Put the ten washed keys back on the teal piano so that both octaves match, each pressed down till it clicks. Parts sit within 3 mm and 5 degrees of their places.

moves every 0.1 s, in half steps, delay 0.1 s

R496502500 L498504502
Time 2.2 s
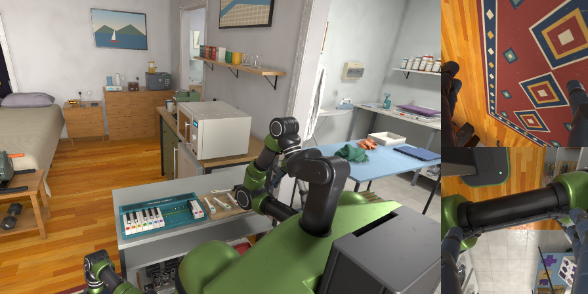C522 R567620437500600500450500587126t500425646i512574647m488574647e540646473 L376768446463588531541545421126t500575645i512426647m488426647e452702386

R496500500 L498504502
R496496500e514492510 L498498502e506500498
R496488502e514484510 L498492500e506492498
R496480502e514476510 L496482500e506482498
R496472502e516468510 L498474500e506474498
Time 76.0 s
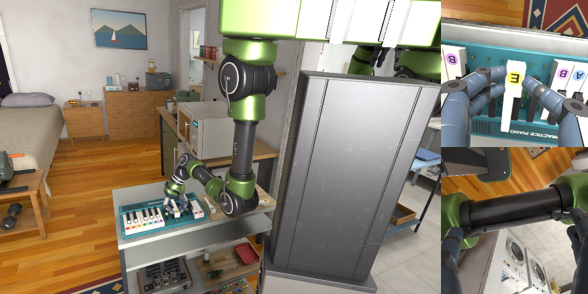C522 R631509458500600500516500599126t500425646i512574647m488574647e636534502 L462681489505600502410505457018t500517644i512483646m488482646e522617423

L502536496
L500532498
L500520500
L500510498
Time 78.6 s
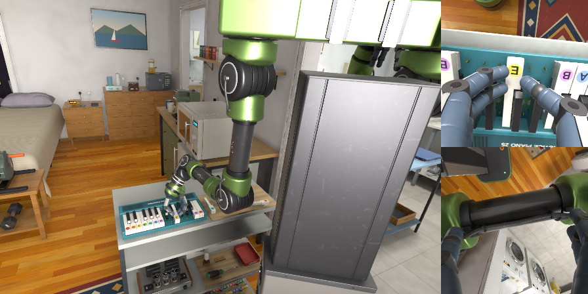C522 R631509457500600500516500599126t500425646i512574647m488574647e636534502 L462683489504600492409501459012t500514645i512486646m488486646e519617427

Li500504500
Li500501500m500501500
Li500502500m500502500
L500502498500500502500t500497499i500502499m500502499
L500506498t500500501i500501500m500501500
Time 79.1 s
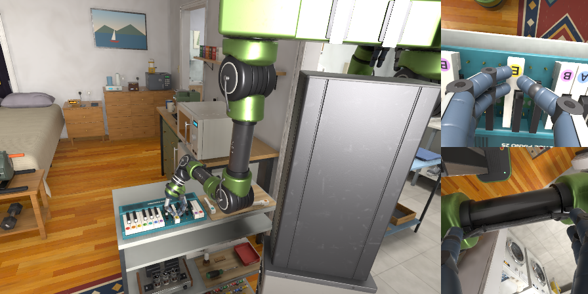C522 R631509458500600500516500599126t500425646i512574647m488574647e636534502 L462684490504600492409500459005t500511645i512490646m488489646e519617427

L500512498498500502500t500497499i500503499m500502499
L500518498t500493497i500505498m500505498
L502522498t500501500i500500501m500500501
L502526498t500501500i500498501m500497502
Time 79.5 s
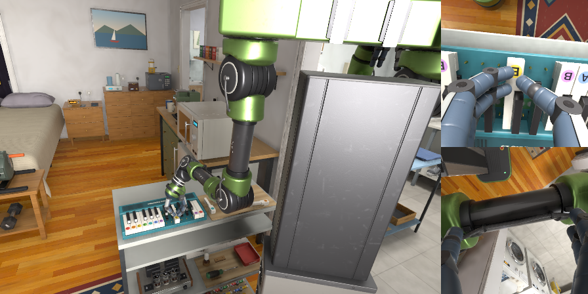C522 R631509457500600500516500599126t500425646i512574647m488574647e636534502 L462685489503600491409499459001t500510644i512493645m488491644e519617428

Lt500498499i500499500m500499501
Lt500494498i500501500m500499502
Lt500493498i500502500
Lt500492497m500500501
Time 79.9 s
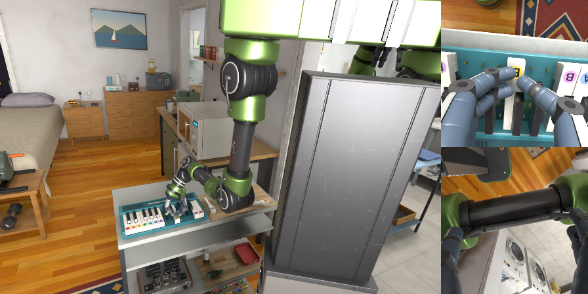C522 R632509457500600500516500599126t500425646i512574647m488574647e636535502 L462685490502600492409499459002t500511645i512493645m488493643e519617428

Lt500491497i500503499
L500522498i500504499m500501501
L500514498t500490496m500502501
L500498498
L500488498t500489496i500502499m500504501
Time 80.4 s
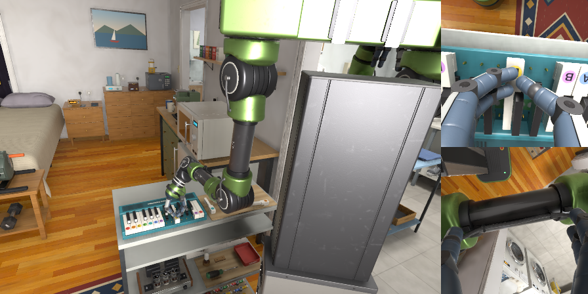C522 R632509457500600500516500599126t500425646i512574647m488574647e636535502 L462685490502600492409499459000t500510644i512496644m488492643e519617428

L500482498
L508476500500504498500t500492496i500500499m500501500
L520470502500508500500t500506500i500491501m500491501
L542472510502518500500t500519502i500481502m500482502
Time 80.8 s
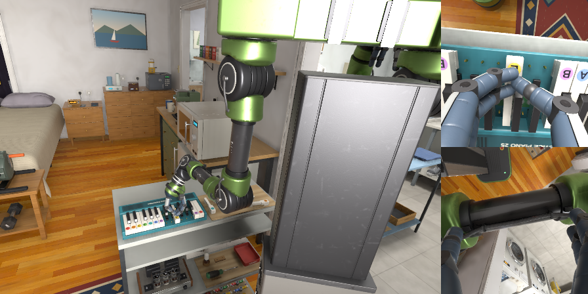C522 R631509458500600500516500599126t500425646i512574647m488574647e636534502 L462683490503600491408500460000t500504642i512496644m488494644e519617427

L566482523502530500500t500523503i500480503m500480502
L594492535502544500500i500484502
L618496545504558500500
L634498551504568500500
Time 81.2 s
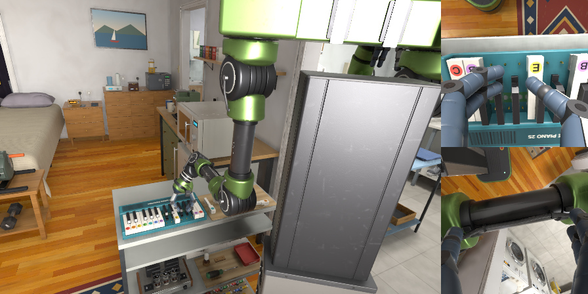C522 R631509457500600500516500599126t500425646i512574647m488574647e636534502 L477680495500600492401499483036t500527645i512475646m488474646e521617421

L644500553504572498500
L645500555504574498500
L647500555504574496500
L647498555504574496500
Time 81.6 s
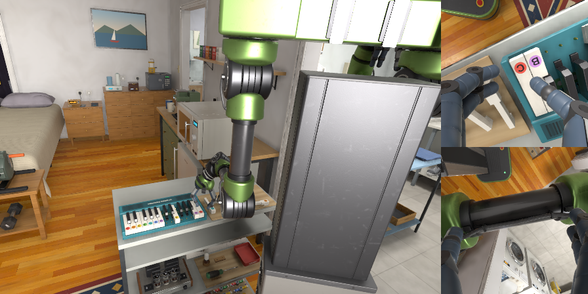C522 R631509457500600500516500599126t500425646i512574647m488574647e636534502 L502680505497600494404499526038t500528645i512474647m488473646e520616417

L647498557504572496500
L645500557504570496500
L645500557504566494500
L647500557504564494500
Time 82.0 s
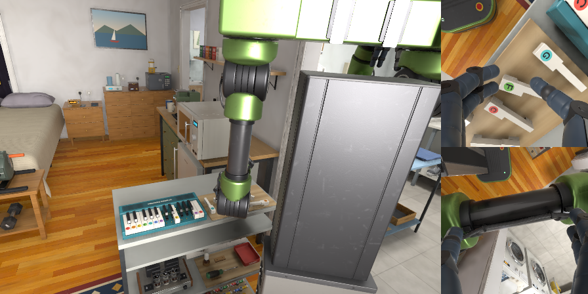C522 R631509457500600500516500599126t500425646i512574647m488574647e636534502 L524680513496600496420499560038t500528645i512474647m488473646e518617422

L647498557502560494500
L647498557502558494500
L645498557502554494500
L636500553502548494500
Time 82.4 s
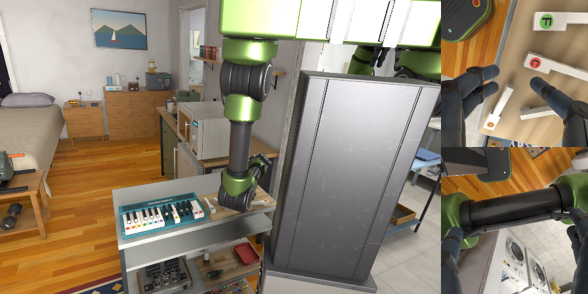C522 R631509457500600500516500599126t500425646i512574647m488574647e636534502 L549680523497600498446500584038t500528645i512474647m488473646e523616433

L622504547502540494500
L596512537502532496500
L568520525502522496500
L540522514
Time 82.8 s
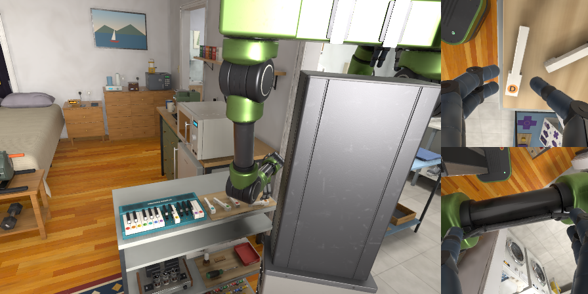C522 R631509458500600500516500599126t500425646i512574647m488574647e636534502 L569681531499600499467500594038t500528645i512474647m488473646e530615442

L518520506502506498500
L506512502
hold
hold
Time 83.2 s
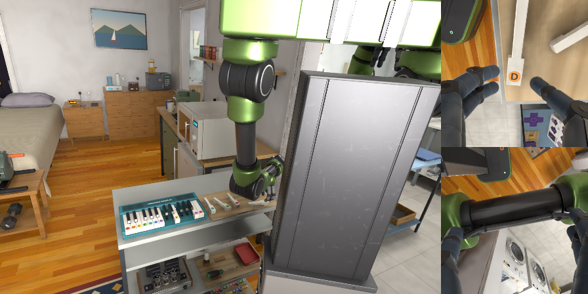C522 R631509457500600500516500599126t500425646i512574647m488574647e636534502 L573685532500600500471500596038t500528645i512474647m488473646e531614444

hold
L498508498
L496516498
L496524498
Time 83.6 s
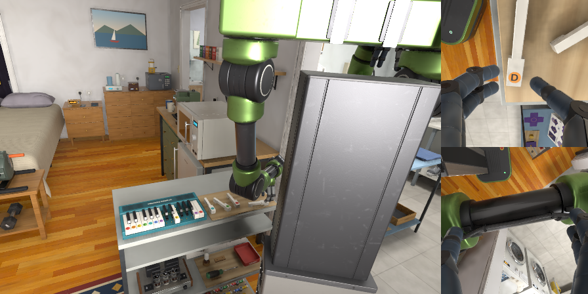C522 R631509457500600500516500599126t500425646i512574647m488574647e636534502 L573686532500600500471500596038t500528645i512474647m488473646e531614444

L496526498498500498500t500496500i500504500m500503500
L498522500t500498500i500502500m500501500
L498516500t500494499i500505499m500505499
L498510498t500499500i500501500m500500501
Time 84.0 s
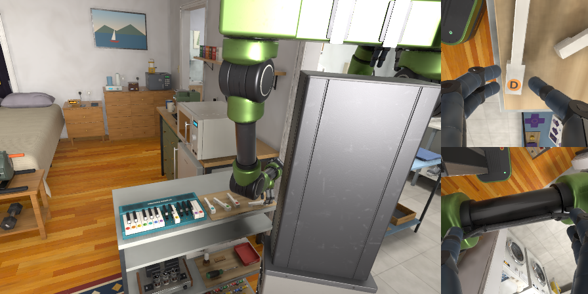C522 R631509457500600500516500599126t500425646i512574647m488574647e636534502 L572690533501600499471501596033t500525645i512476646m488475646e532614445

Lt500495499i500504499m500504499
Lt500500501i500500501m500501501
L500498498t500498500i500502500m500502500
Lt500499501i500502501m500502501
Lt500496500i500505500m500505500
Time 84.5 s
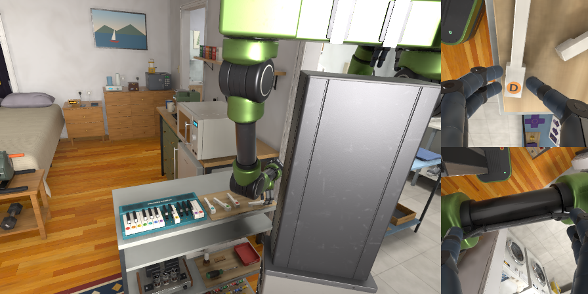C522 R631509457500600500516500599126t500425646i512574647m488574647e636534502 L572691532501600499471501596027t500522645i512479646m488478647e532614445

Lt500496500i500505500m500505500
Lt500498500i500501500m500502500
Lt500495499i500504499m500503499
Lt500491497i500507498m500507498
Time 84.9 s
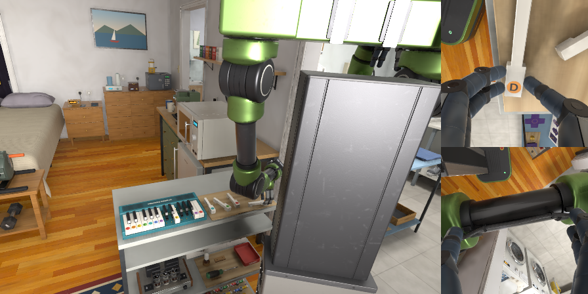C522 R631509457500600500516500599126t500425646i512574647m488574647e636534502 L572691533501600499471501596021t500519645i512482647m488481647e532614445

Lt500488495i500510496m500509496
Lm500509497
Lt500489496i500511497m500510497
hold
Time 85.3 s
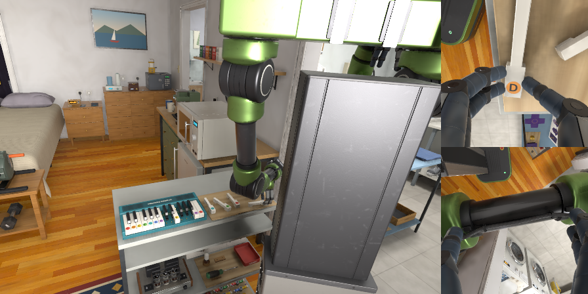C522 R631509457500600500516500599126t500425646i512574647m488574647e636534502 L572691533501600499471501596018t500517644i512483646m488482646e532614445

hold
L500488498
L500474498
L498450498
